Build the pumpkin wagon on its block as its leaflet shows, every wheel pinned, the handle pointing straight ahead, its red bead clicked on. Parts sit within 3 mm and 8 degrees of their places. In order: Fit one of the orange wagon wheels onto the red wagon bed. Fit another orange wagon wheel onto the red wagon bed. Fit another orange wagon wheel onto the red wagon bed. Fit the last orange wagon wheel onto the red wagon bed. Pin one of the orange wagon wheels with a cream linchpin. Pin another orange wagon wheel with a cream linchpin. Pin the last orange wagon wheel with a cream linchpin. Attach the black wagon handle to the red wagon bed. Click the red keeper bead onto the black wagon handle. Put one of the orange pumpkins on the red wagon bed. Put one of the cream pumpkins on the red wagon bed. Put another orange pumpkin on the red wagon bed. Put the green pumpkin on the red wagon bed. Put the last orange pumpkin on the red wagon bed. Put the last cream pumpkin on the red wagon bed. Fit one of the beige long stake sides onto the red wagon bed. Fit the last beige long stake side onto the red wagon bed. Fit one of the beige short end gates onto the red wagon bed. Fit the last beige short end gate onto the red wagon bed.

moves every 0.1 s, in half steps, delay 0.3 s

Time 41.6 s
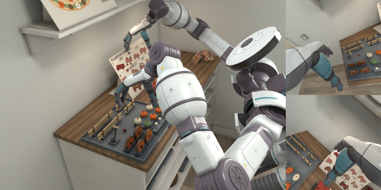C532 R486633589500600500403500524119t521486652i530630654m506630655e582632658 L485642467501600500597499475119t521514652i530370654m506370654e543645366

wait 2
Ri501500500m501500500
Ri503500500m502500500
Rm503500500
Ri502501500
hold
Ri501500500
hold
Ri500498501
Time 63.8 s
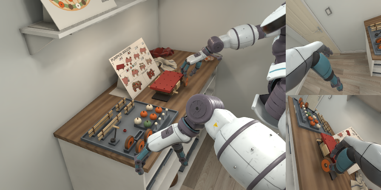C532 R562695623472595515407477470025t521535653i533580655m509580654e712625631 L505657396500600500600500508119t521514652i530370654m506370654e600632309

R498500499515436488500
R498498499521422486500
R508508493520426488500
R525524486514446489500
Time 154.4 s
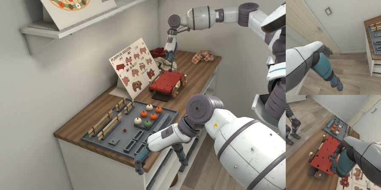C532 R539677642507599513452515414000t524545633i528568636m509556579e652608638 L505657396500600500600500508119t521514652i530370654m506370654e600631309

R517524529
R506536510
R499528502
R498514499
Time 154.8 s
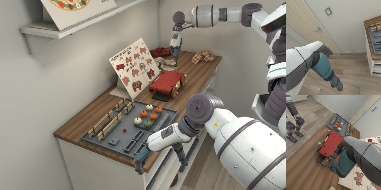C532 R548677657507599513452515414000t524545633i528568636m509556579e657609639 L505656397500600500600500508119t521514652i530370654m506370654e600631309

hold
hold
hold
R498500499498506495500
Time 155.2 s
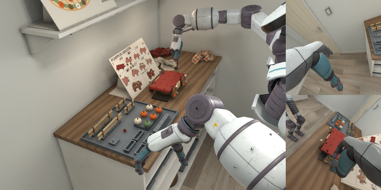C532 R549683658508599514452516414000t524545633i528568636m509556579e657611639 L505657397500600500600500508119t521514652i530370654m506370654e600631309

R496500500495514488500
R496500500497512489500
R499502502498506495500
R500506500
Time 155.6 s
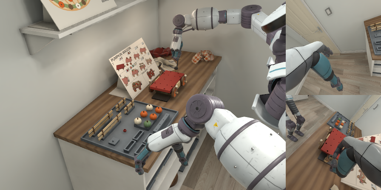C532 R549682658510599513451516415000t524545633i528568636m509556579e656611639 L505657396500600500600500508119t521514652i530370654m506370654e600631309

R500512500
R500518500
R500524500
R500526500e497506501
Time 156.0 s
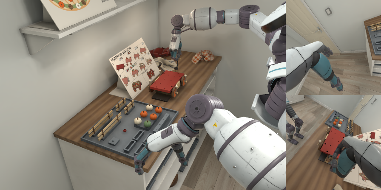C532 R548683658515598511447517417000t524545633i528568636m509556579e654611639 L505657396500600500600500508119t521514652i530370654m506370654e600631309

R500524500e496500500
R500514500e497504501
R500504500e500500500
hold
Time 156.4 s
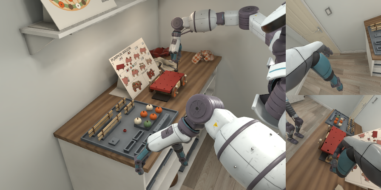C532 R549688658515598511447517417000t524545633i528568636m509556579e653613639 L505657396500600500600500508119t521514652i530370654m506370654e600631309

hold
Rt501504499i501496498
Rt500501499i500498499
Rt500499500i500501500
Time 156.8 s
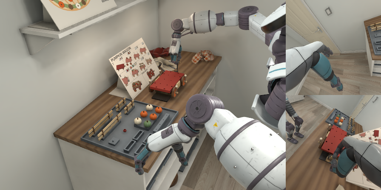C532 R548689658515598511447517417000t524545633i528568636m509556579e653612639 L505656396500600500600500508119t521514652i530370654m506370654e600631309

hold
Rt500499500i500501500
Rt500498500i500502500
Rt500496500i499505500m500499503
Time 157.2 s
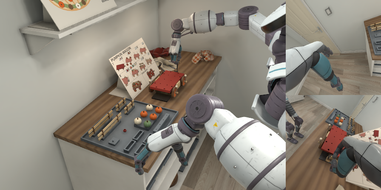C532 R548689658515598511447517417000t524544633i528569636m509556579e653613639 L505657396500600500600500508119t521514652i530370654m506370654e600631309

R500498500t500494500i499508500m500499507
R500484500t500493500i499508500m500498509
R497470496t500501500i500501500m500500508
R490470484t500499500i500501499m500500506
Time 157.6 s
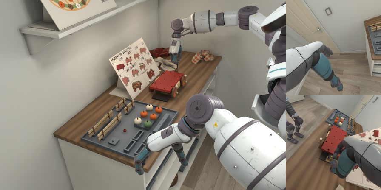C532 R549689658515598511447517417001t524542633i527572636m509555580e653613639 L505657396500600500600500508119t521514652i530370654m506370654e600631309

R479482467t500496500i499504499
R465494446500498500500i499506500e481492497
R451502428499496502500m500501501e471492496
R444508415500492504500e469496495
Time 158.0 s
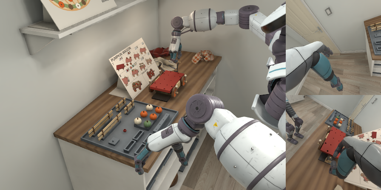C532 R548685657515598511447517417006t524539633i527577635m509554591e653611639 L505657397500600500600500508119t521514652i530370654m506370654e600631309

R441514409501488507500e467500494
R443516406500486509500e462504494
R443516406499486511500e461504493
R440514406499486511500e457506492
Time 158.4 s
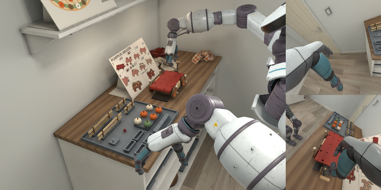C532 R539685643514598511449517416015t524534633i526583635m509555592e648610638 L505657396500600500600500508119t521514652i530370654m506370654e600631309

R440516406498486508500e452508489
R441518405498488508500e450510488
R441518405497486510500e449504485
R442518407499486511500e446508483
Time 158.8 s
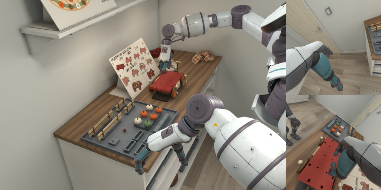C532 R526688623506599513457514411015t524534633i526583635m509555593e639610636 L505657397500600500600500508119t521514652i530370654m506370654e600631309

R442516407499486511500e440510481
R443518406497486510500e441514479
R442518407497486510500e440512476
R442518407497486510500e439514474
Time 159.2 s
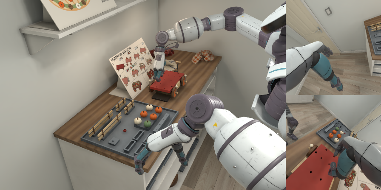C532 R513692604499599512465511407015t524534633i526583635m509555593e627612633 L505657396500600500600500508119t521514652i530370654m506370654e600631309

R442518407497486510500e432520470
R442516407497486510500e436518467
R442518407498488508500e433522464
R442518407498488508500e435520460
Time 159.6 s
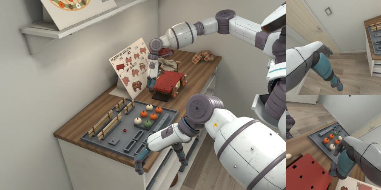C532 R501696584492599511474508404015t524534633i526583635m509555593e614614628 L505657396500600500600500508119t521514652i530370654m506370654e600631309

R442520407497486510500e434526457
R440516406497486510500e436524454
R442520407495486509500e436526449
R442520407495486509500e435530447
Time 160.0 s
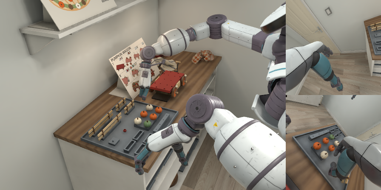C532 R489699564486599508483506402015t524534633i526583635m509555593e600618620 L505657396500600500600500508119t521514652i530370654m506370654e600631309

R442518407497486510500e437530443
R444524408498488508500e439534440
R443520410496488507500e442530434
R448522417497492505500e446528434
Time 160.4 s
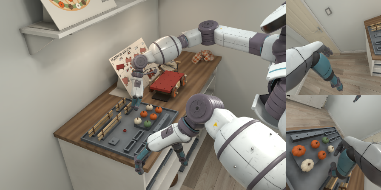C532 R476703545479598503494502400015t524534633i526583635m509555593e586624609 L505657396500600500600500508119t521514652i530370654m506370654e600631309

R454522427e453522438
R465520446e466516451
R478520464499500502500e478514469
R490510484
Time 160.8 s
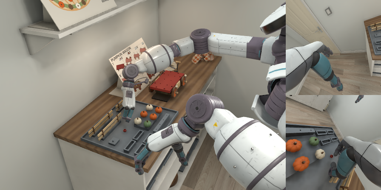C532 R464707526475597500502500400015t524534633i526583635m509555593e573630595 L505657396500600500600500508119t521514652i530370654m506370654e600631309

R497502496
hold
hold
R505512498
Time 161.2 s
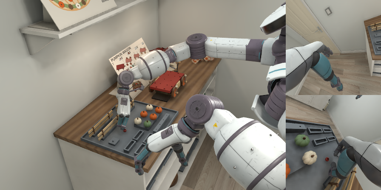C532 R458711517475597499502500400015t524534633i526583635m509555593e567633587 L505657396500600500600500508119t521514652i530370654m506370654e600632309

R509522496
R512534495
R509536496t500502500i500498500
R508534497t500505500i500495500
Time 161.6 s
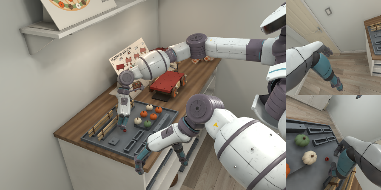C532 R458711517474597499502500400015t524534633i526583635m509555593e567633588 L505657396500600500600500508119t521514652i530370654m506370654e600632309

R503526499e498510495
R500512500i501495500
Ri501495500
Rt500501500i501495500
